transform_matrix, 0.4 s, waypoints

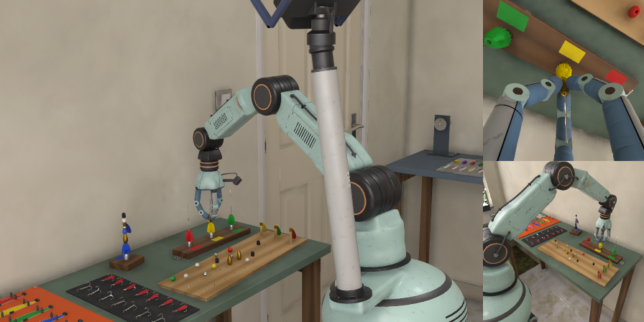R 581 -103 96, -1 1 -100, 0 100 1, 9, tips 0 -10 147, 11 6 146, -12 7 146. Base. Camera -676 1250 679, 62 -75 -22, -77 -63 -2
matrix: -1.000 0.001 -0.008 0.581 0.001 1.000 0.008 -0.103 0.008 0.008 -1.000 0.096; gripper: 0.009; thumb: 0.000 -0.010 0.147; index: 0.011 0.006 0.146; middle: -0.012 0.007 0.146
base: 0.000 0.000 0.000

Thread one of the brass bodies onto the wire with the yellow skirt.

matrix: -1.000 0.000 0.000 0.581 0.000 1.000 0.000 -0.103 0.000 0.000 -1.000 0.092; gripper: 0.017; thumb: 0.000 -0.015 0.147; index: 0.015 0.009 0.147; middle: -0.016 0.010 0.147
